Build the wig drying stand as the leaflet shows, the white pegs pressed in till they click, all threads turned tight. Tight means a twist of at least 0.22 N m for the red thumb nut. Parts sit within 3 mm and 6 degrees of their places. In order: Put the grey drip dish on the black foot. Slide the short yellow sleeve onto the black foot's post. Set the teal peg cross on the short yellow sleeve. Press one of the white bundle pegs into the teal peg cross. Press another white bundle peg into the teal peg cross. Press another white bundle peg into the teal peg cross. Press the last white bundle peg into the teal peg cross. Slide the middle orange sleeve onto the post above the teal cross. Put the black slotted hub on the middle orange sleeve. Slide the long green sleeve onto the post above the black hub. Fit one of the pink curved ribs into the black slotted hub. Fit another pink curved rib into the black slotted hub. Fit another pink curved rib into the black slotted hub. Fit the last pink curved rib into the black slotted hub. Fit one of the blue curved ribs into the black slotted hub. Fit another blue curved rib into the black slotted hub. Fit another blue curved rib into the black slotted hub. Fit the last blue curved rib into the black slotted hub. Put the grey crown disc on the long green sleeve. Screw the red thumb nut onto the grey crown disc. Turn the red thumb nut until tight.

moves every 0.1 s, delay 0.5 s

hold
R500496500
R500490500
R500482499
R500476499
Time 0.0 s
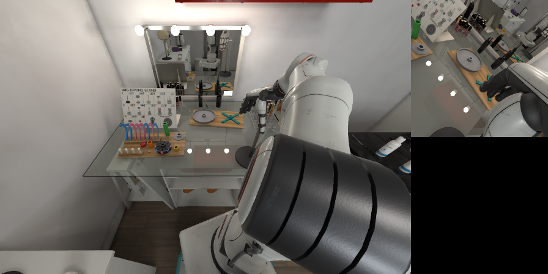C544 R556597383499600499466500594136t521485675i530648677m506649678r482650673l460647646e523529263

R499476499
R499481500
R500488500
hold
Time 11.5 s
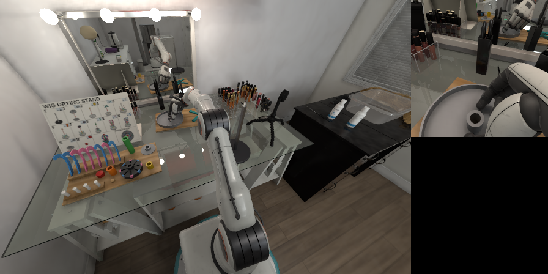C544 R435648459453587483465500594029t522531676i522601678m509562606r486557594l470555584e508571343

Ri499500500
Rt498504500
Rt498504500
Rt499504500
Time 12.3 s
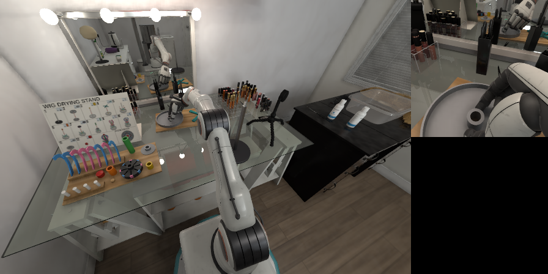C544 R435648459453587483465500594020t523538677i521596679m509562606r486557594l470555584e508571343

Rt498505500
Rt498506499
Rt499506498i501491498m500500499r500500499
Rt500517494i503479494m500500495r500500496l500501497
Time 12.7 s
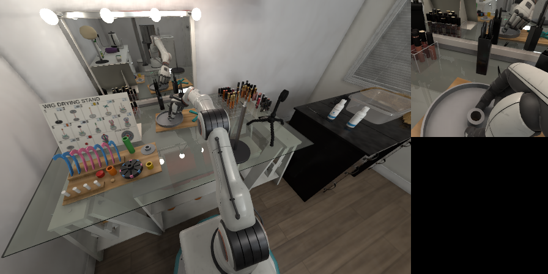C544 R435648459453587483465500594015t523543677i521597679m509562606r486557594l470555584e508571343

Rt502527490i505468490l501500496
Rt502530489i505467489m500500495r500500496l501501496
Rm500500495r500500496l501501496
Rr500500496
Rm500500496r500501496l500501497
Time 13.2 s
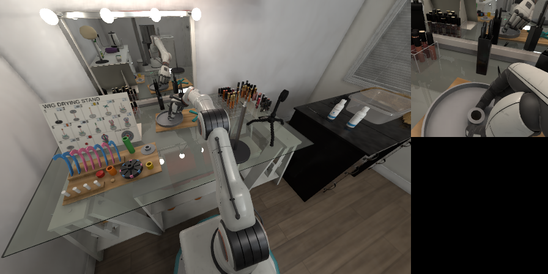C544 R435648459453587483465500594012t523546677i521597678m509562606r486557593l470555584e508571343

Rm500500496r500501496l500501497
R501498500
R501495499m500500496r499501496l500501497
R504487498t501527490i504472491m500500496l500501497
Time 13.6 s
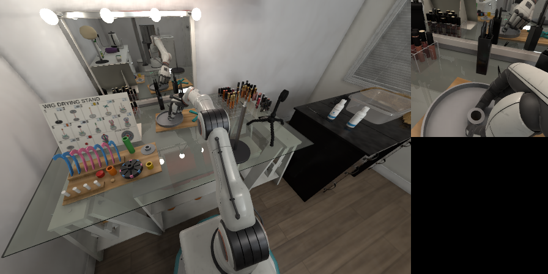C544 R435648459453587483465500594011t523547676i522595678m509562598r486557588l470557579e508571343

R510477497t500522492i503476493m500501496r500501497
R521470494t501525491i504473492m500501497r500502498l500501498
R532466491t502528490i505470491m500501498
R543463488t502530489i505469490r499502499
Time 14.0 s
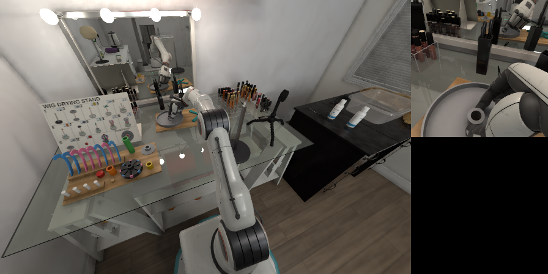C544 R435648459453587483465500594011t523547676i522594678m509562594r486558584l470558575e508571342

R551463485
R556463484
R557462484
R556463484
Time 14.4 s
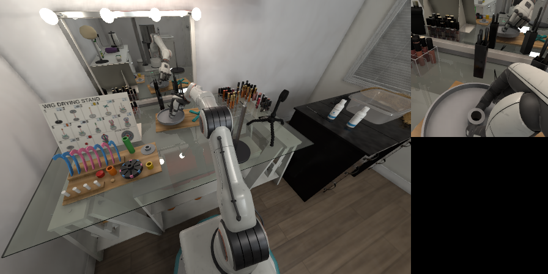C544 R441639457453587483465499594011t523546676i521594678m509563589r486560580l469559572e512563338

R556463484
R556463484
R556462484
R556462483
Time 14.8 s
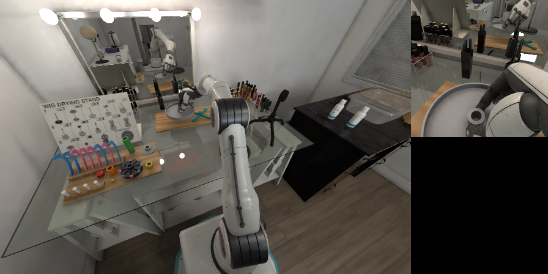C544 R463623451453587484466499594011t523546676i521594678m509564589r485561579l469560572e522551328

R557463483
R556463484
R555463484
R555462484
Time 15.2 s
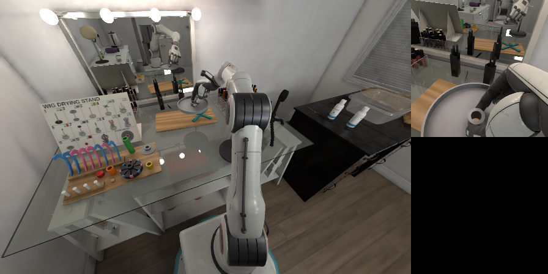C544 R487607445452587484466498594011t523546676i521594678m509564589r485561579l469560572e530545321

R555463484
R556464484
R556464483499500499500
R554467480
